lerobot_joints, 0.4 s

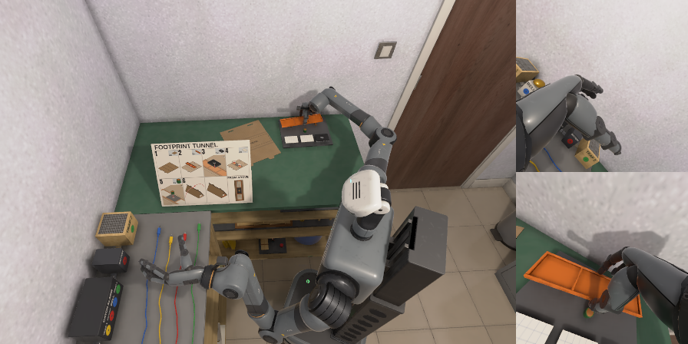R joints -26 85 31 74 -115 63 -134, 442 -717 920, 12 5 -99, 41 -91 1, 35, tips 16 11 123, 26 79 125, 6 44 64, -13 42 57. L joints 22 16 7 138 -6 -69 105, 559 304 1225, 90 -44 5, -43 -90 -5, 96, tips 17 13 122, 29 -106 123, 6 -107 125, -18 -107 121. Torso joints 571. Base. Camera 161 502 2026, 26 -56 -79, -92 -40 -2
{"right_j1.pos": -25.7, "right_j2.pos": 84.9, "right_j3.pos": 30.6, "right_j4.pos": 73.7, "right_j5.pos": -115.0, "right_j6.pos": 62.5, "right_j7.pos": -133.8, "right_grip.pos": 36, "right_thumb_x.pos": 16.0, "right_thumb_y.pos": 10.5, "right_thumb_z.pos": 123.5, "right_index_x.pos": 26.5, "right_index_y.pos": 78.9, "right_index_z.pos": 125.0, "right_middle_x.pos": 5.6, "right_middle_y.pos": 44.2, "right_middle_z.pos": 63.8, "right_ring_x.pos": -13.4, "right_ring_y.pos": 41.6, "right_ring_z.pos": 56.7, "left_j1.pos": 22.3, "left_j2.pos": 15.9, "left_j3.pos": 6.9, "left_j4.pos": 138.4, "left_j5.pos": -6.4, "left_j6.pos": -69.3, "left_j7.pos": 104.6, "left_grip.pos": 100, "left_thumb_x.pos": 16.9, "left_thumb_y.pos": 12.6, "left_thumb_z.pos": 122.0, "left_index_x.pos": 29.1, "left_index_y.pos": -106.0, "left_index_z.pos": 123.5, "left_middle_x.pos": 5.6, "left_middle_y.pos": -106.9, "left_middle_z.pos": 124.6, "left_ring_x.pos": -18.0, "left_ring_y.pos": -107.0, "left_ring_z.pos": 121.0, "t1.pos": 570.8, "forward.pos": 0.0, "left.pos": 0.0, "turn_left.pos": 0.0}

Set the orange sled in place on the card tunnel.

{"right_j1.pos": -4.3, "right_j2.pos": 88.7, "right_j3.pos": 9.8, "right_j4.pos": 76.6, "right_j5.pos": -114.9, "right_j6.pos": 65.2, "right_j7.pos": -128.8, "right_grip.pos": 21, "right_thumb_x.pos": 17.7, "right_thumb_y.pos": 21.9, "right_thumb_z.pos": 122.8, "right_index_x.pos": 25.5, "right_index_y.pos": 68.0, "right_index_z.pos": 123.7, "right_middle_x.pos": 5.6, "right_middle_y.pos": 45.2, "right_middle_z.pos": 63.1, "right_ring_x.pos": -13.4, "right_ring_y.pos": 42.6, "right_ring_z.pos": 55.9, "left_j1.pos": 22.4, "left_j2.pos": 15.9, "left_j3.pos": 6.9, "left_j4.pos": 138.4, "left_j5.pos": -6.3, "left_j6.pos": -69.4, "left_j7.pos": 104.6, "left_grip.pos": 100, "left_thumb_x.pos": 16.8, "left_thumb_y.pos": 12.6, "left_thumb_z.pos": 122.0, "left_index_x.pos": 29.1, "left_index_y.pos": -105.9, "left_index_z.pos": 123.5, "left_middle_x.pos": 5.6, "left_middle_y.pos": -106.9, "left_middle_z.pos": 124.6, "left_ring_x.pos": -18.0, "left_ring_y.pos": -107.0, "left_ring_z.pos": 121.0, "t1.pos": 570.3, "forward.pos": 0.0, "left.pos": 0.0, "turn_left.pos": 0.0}
